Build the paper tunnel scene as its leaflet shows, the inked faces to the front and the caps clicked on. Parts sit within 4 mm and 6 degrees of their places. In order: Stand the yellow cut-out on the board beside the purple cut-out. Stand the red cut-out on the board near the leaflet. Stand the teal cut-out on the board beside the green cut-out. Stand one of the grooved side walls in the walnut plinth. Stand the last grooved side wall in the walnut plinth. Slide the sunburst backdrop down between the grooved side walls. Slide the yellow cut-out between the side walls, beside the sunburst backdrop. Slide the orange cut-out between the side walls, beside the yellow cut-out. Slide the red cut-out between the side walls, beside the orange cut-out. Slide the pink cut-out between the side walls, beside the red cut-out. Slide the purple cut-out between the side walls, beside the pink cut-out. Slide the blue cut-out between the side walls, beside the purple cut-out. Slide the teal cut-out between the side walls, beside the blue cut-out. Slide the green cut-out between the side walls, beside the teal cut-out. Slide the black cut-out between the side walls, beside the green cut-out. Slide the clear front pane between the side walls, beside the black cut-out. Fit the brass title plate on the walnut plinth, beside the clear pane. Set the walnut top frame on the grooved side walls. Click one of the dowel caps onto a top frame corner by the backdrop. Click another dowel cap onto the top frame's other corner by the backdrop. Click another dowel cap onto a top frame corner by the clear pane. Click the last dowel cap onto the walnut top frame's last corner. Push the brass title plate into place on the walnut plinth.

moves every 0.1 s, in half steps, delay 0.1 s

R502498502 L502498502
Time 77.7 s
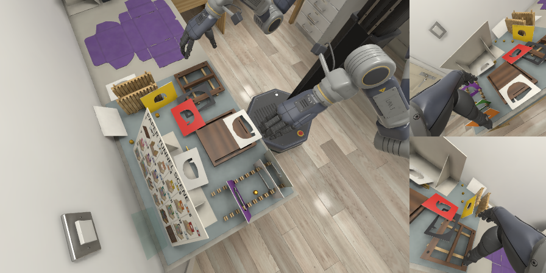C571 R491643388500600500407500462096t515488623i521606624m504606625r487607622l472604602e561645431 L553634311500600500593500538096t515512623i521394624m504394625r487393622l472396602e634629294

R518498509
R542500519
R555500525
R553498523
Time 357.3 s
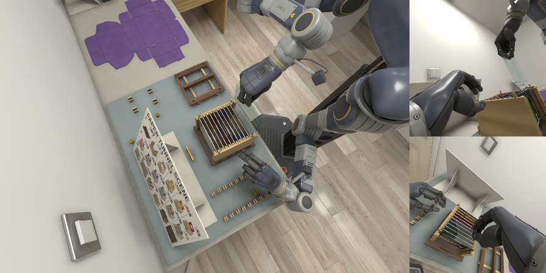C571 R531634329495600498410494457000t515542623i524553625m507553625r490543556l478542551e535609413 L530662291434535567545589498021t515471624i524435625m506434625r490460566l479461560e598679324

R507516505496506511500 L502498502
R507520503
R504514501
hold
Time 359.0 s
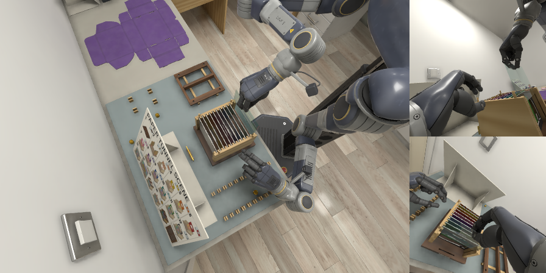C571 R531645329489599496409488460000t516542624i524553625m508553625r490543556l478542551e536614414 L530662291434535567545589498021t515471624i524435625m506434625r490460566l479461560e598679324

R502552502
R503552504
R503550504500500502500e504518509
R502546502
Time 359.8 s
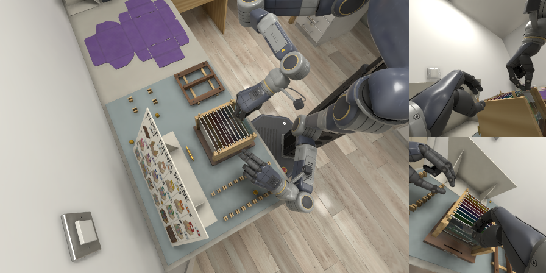C571 R531664329488599497409488460000t516542624i524553625m507553625r490543556l478542551e537624417 L530662291434535567545589498021t515471624i524435625m506434625r490460566l479461560e598679324

hold
Rt502522490i497490496m498488493
R502494502t501508497i499497499m499496498
R502476502t500499500i500501500m501501500
R504456501t500498500i500502500m501502500
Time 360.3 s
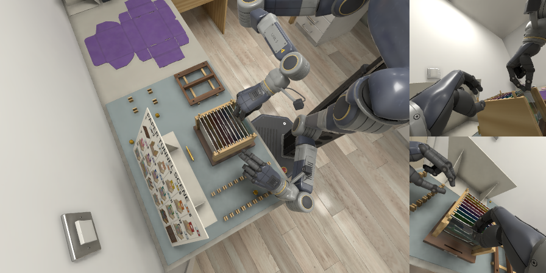C571 R531663330488599497409488460000t516541624i524553625m506554625r490543556l478542551e537624417 L530662291434535567545589498021t515471624i524435625m506434625r490460566l479461560e598679324

R504450501t500497500i500503500m501503500
R504456501t500497500i500504500m500504500e495474495
R504474501t500495500i500505500m500504500r500500503l500498504
Rr500499503l500499503
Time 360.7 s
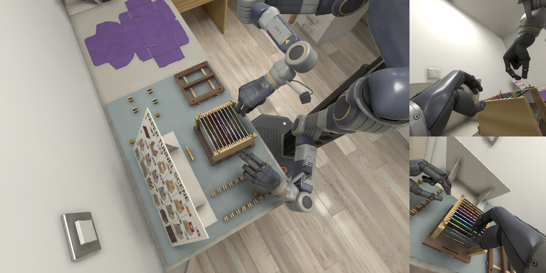C571 R532653329488599496409488460005t516537624i524557625m507558625r490543556l478542551e536619415 L530662291434535567545589498021t515471624i524435625m506434625r490460566l479461560e598679324

Rr500498507l501498506
Rr500499504l500500503
Rr500500504l500500503 B500500501
Rm499500500r500500502l500500502 B499497510
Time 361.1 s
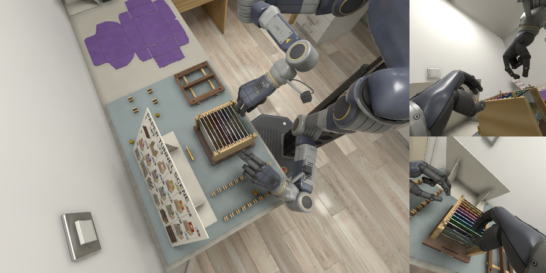C571 R532653329488599497409488460011t516534624i524560625m507560625r490541562l478540557e536619415 L530662291434535567545589498021t515471624i524435625m506434625r490460566l479461560e598679324

Rr500500502 B497492525
Rr500500502 B495486542
Rl501500501 B493482555
Rr500499501 B492480562
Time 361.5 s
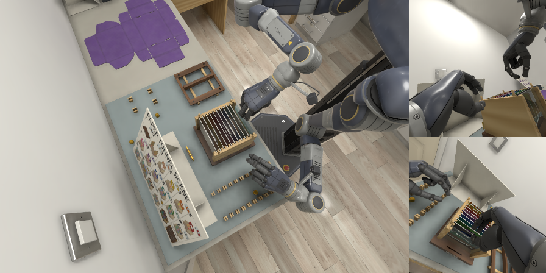C571 R535653326489599496412488454011t516534624i524560625m506560625r490541565l478540558e534619412 L536662287430535562545589501021t515471624i524435625m506434625r490460566l479461560e602679325

Rr500499501 B492480563
Rl500499501 B493482558
B495485548
B496490532
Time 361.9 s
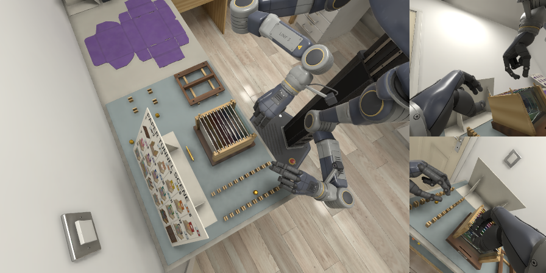C571 R548653318489599493423488437011t516534624i524560625m506560625r490540566l479539560e529619403 L557661280419534547544589510021t515471624i524435625m506434625r490460566l479461560e612679330

B498495515
B498497511
B496494523
B492490540
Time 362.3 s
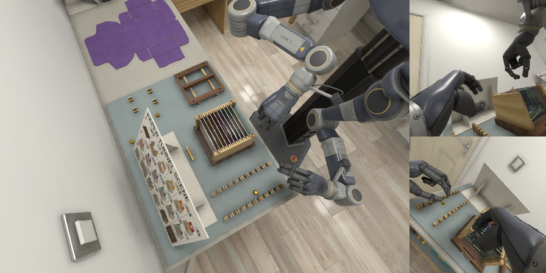C571 R551653316490599493427488433011t516534624i524560625m506560625r490540566l479539560e528619399 L562662279416535542543589513021t515471624i524435625m506434625r490460566l479461560e616679332

B489486554
B487483562
B487483564
B488484560
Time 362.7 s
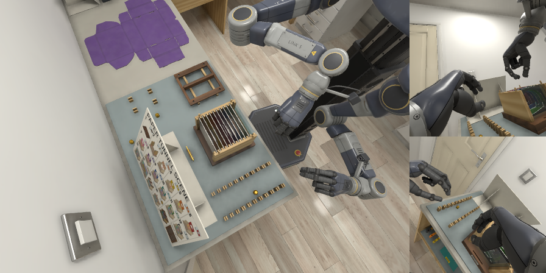C571 R565653312491599491439488421011t516534624i524560625m506560625r490540566l479539560e527619390 L582661276410534527540589520021t515471624i524435625m506434625r490460566l479461560e624679337

B490487551
B493490538
B497495520
hold
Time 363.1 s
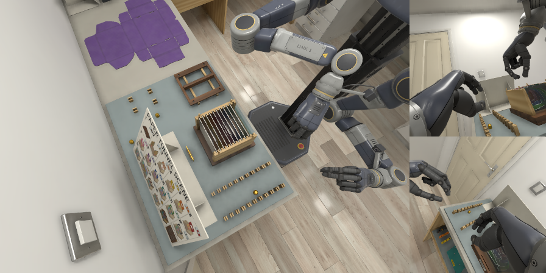C571 R576653309492599490451488414011t516534624i524560625m506560625r490540566l479539560e528619381 L598662277407535515537589525021t515471624i524435625m506434625r490460566l479461560e632679343

hold
hold
hold
hold
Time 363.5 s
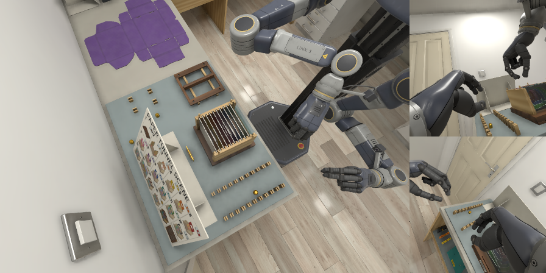C571 R576653309493599490451488414011t516534624i524560625m506560625r490540566l479539560e528619380 L598662276407535515537589526021t515471624i524435625m506434625r490460566l479461560e633679344

hold
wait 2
Lt500502501i500497501m500501499
Lt499511502i498486503m499510492
Lt500525502i496473502m499519476
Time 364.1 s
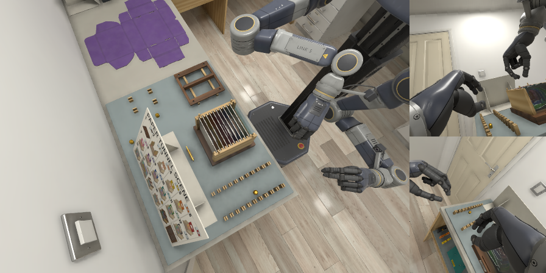C571 R576653309493599490451488414011t516534624i524560625m506560625r490540566l479539560e528619380 L598662277407535515537589526022t515472624i524434625m506435625r490460566l479461560e633679344

Lt500534499i493467498m500521463
Lt500529497i494475496m501510462
Li495487496m501502476
Lt500507498
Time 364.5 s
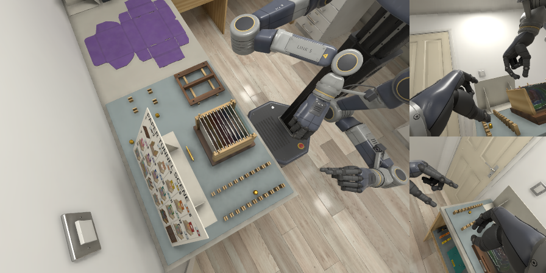C571 R576653309493599490451488414011t516534624i524560625m506560625r490540566l479539560e528619380 L598662277407535515537589525062t515506625i517398625m506458585r490460566l479461560e633679344

Li499498499m500499497
hold
Lt500499500i500501500m500500499
R491498508 L489488504508504499500t500491502i500509501
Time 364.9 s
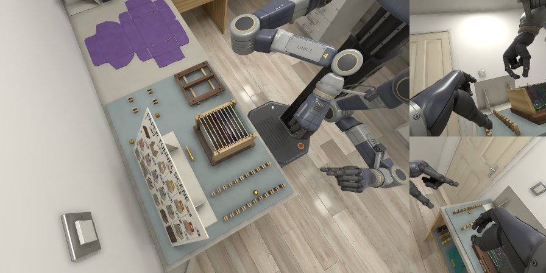C571 R576653309493599490451488414011t516534624i524560625m506560625r490540566l479539560e528619380 L598662277407535515537589525070t515512623i515398625m506456575r490460566l479461560e633679344

R477496516500502502500 L468472506517512495500t500485501i500511500
R460494527499502504500 L443458508529522491500t500485501
R447494534499502504500 L421450510540530487500t500489500i500503498
R436494538499504504500e468498569 L409458512548534483500t500488500i500508499
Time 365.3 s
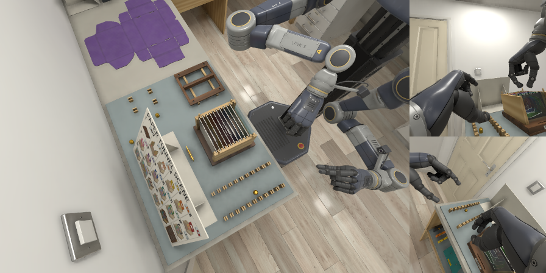C571 R570653313490599490450486414011t516534624i524560625m506560625r490540566l479539560e526619385 L589655278412535532546582535048t515496625i515410626m506456574r490460566l479461560e635680342

R428494541499504504500e469496579 L405474513550534483500t500488500i500512500
R425494544499504506500e471496586 L399488514547536479500t500489500i500512500
R425492544499504506500e477498587 L389496516539538471500t500491500i500512500
R425492544499504506500e483498588 L383498515530540464500t500492500i500512500
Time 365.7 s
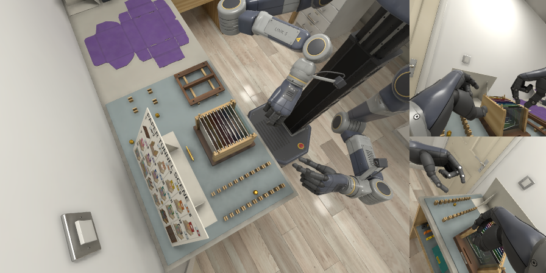C571 R553651321486599489448484416011t516534624i524560625m506560625r490540566l479539560e519618402 L568650282431531566568559544028t515483625i515423625m506457574r490460566l479461560e642682328

R426492542499504504500 L379498515523542459500t500491500i500512500
R426492542499504504500 L379498517514538455500t500491500i500505500
R424492542499504506500 L378496520504534455500t500496500i500504500
R425492544499504506500e505498586 L378496524494526452500
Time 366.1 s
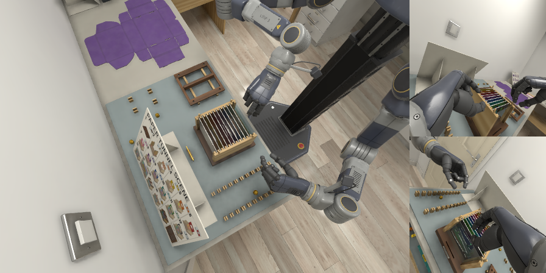C571 R537650330483598489447481418011t516534624i524560625m506560625r490540566l479539560e517619421 L543650286466536587593527525012t515472625i515434626m506457574r490460566l479461560e640676297

R427492544499504504500e510496581 L379494526481518451500t501491497i501511497m500500499r500500499l500500499
R432494541499504504500e514500569 L381492525471512452500t500499500i500502500m500500501r500501500l500499500
R443494535499502504500e514502556 L381492525463506454500t501491498i501508498m500500499r500500499l500500499
R456496528501502504500 L385494525456494459500t501484495i502514495m500500497r500500497l500500497
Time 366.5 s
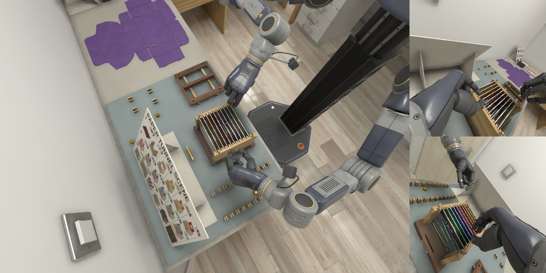C571 R521649339479597489445479419011t516534624i524560625m506560625r490540566l479539560e519619438 L518650291495556583599494510005t515468624i516440625m506457574r490460566l479461559e619655274

R467496520501502504500 L391496526449482466500t499502501i499496501m500499500r500500501l500500501e396388496
R482496511 L405516523449476477500t499509502m500500502e417412513
L416546521451474484500m500500502r500500502l500500502
L432576518455476488500t500504501
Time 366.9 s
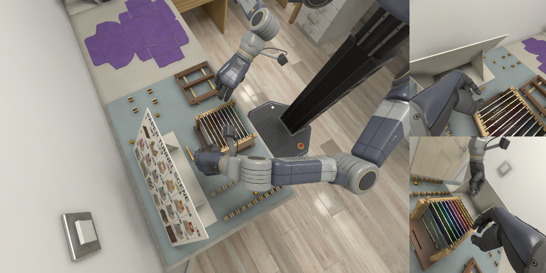C571 R514648343477597490445478420011t516534624i524560625m506560625r490540566l479539560e521618445 L495654296502581558594478527005t515468624i515439625m506456574r490460566l478461560e596632272

L444594514462480493500i500498500
L453600510468482493500
L461596509475484494500
L471580507479488496500
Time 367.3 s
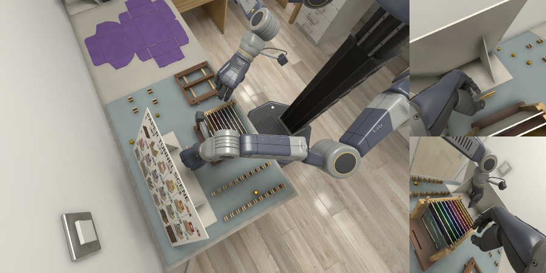C571 R514648343477597490445478420011t516534624i524560625m506560625r490540566l479539560e521618445 L484672298502593538588481543008t515470625i515437625m506456574r490460566l478461560e585630282

L481558505483492497500
L488534502489494498500
L498514500
hold
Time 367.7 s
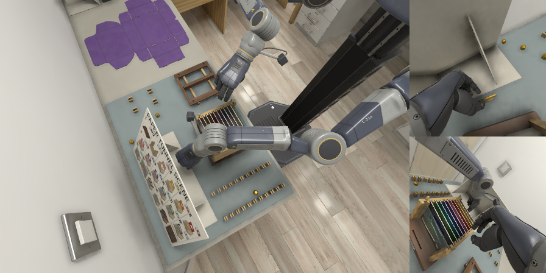C571 R514648343477597489445478420011t516534624i524560625m506560625r490540566l479539560e521618445 L478685299503596527584483552008t515470625i515437625m506456574r490460566l478461560e579631291

hold
hold
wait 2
R504500499 L504500499
hold
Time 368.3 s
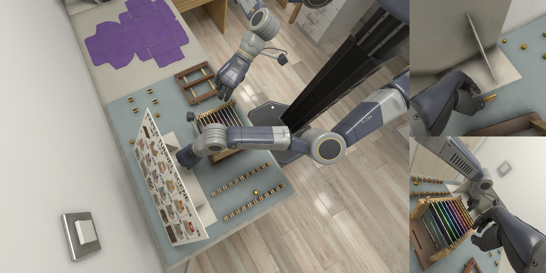C571 R514648343477597489445478420011t516534624i524560625m506560625r490540566l479539560e521618445 L479685299503596526584484552008t515470625i515437625m506456574r490460566l478461560e579631291

hold
L504500499
L505514503
R502498500 L505526505498500502500
L505528505
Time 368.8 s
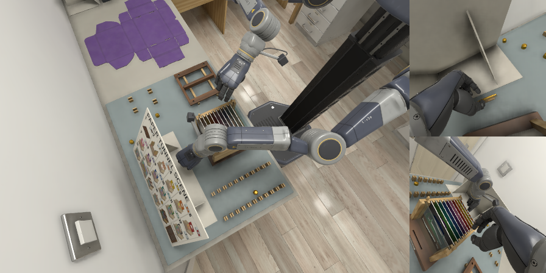C571 R515648342477597489445478420011t516534624i524560625m506560625r490540566l479539560e521618444 L479687299502596526584484552008t515470625i515437625m506456574r490460566l478461560e579631291

L503524506
L503522508e497500507
L503520508e495500507
L502512502
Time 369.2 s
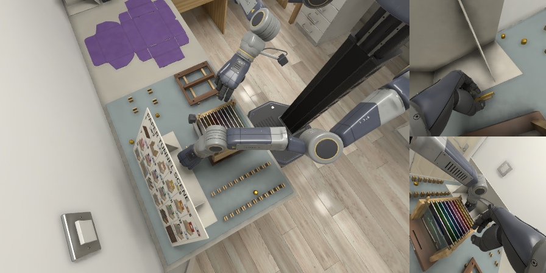C571 R515648342477597489445478420011t516534624i524560625m506560625r490540566l479539560e521618444 L479693300502597526584485552008t515470625i515437625m506456574r490460566l478461560e580634292

hold
L504498499
hold
Lt500494500i500504500
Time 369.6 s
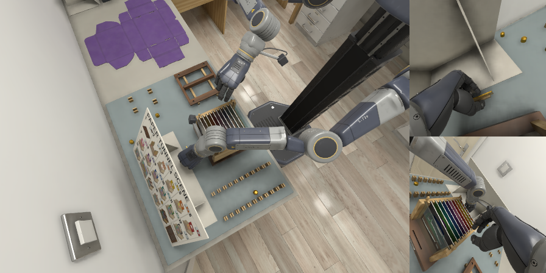C571 R515648342477597489445478420011t516534624i524560625m506560625r490540566l479539560e521618444 L479695301502597526584485552008t515470625i515437625m506456574r490460566l478461560e579634292

Li500505500
Lt500494500i500505500
Lt500494500i501505500
Lt500495500i501505500
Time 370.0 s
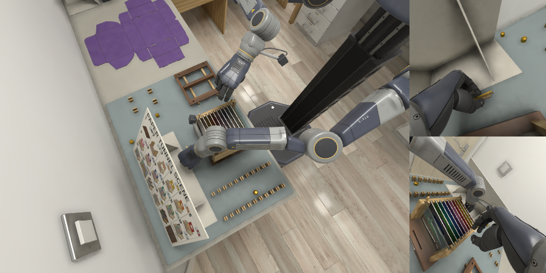C571 R515648342477597489445478420011t516534624i524560625m506560625r490540566l479539560e521618444 L479695300502597526584485552001t515464625i516441626m506456574r490460566l478461560e579634292

Lt500494500i501505500
Li500505500
Lt500494498i500505498r500500499l501500499
Lt501490496i501509496m500500497r500500497l501500498
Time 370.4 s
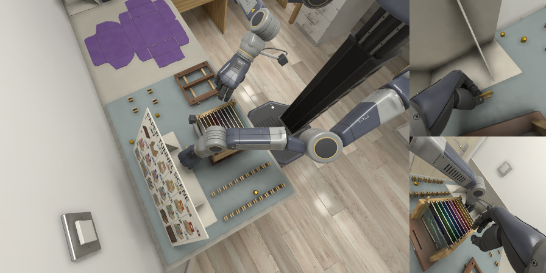C571 R515648342477597489445478420011t516534624i524560625m506560625r490540566l479539560e521618444 L479694300502597526584485552000t515460625i516445626m506456574r490460566l478461560e579634292

Lt501487495i502511495l501500497
Lm500500497r500500497
L504494501t501489496m500500497r500500497l501500497
L504480501m500500497r500500497
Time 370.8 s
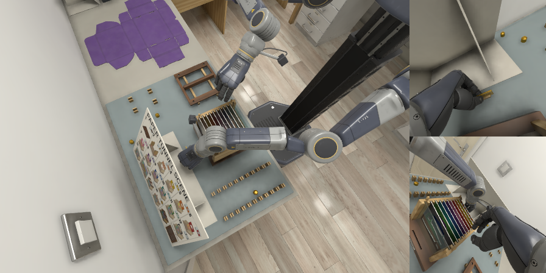C571 R515648342477597489445478420011t516534624i524560625m506560625r490540566l479539560e521618444 L479695300502597526584485552000t515458624i516445625m506456571r490460563l479461557e579634292

L504464499m500500497r500500497l500500498
L502452502m500500497r500500497l500500498
L502452500
L502468500m500500497r500499498l500499498
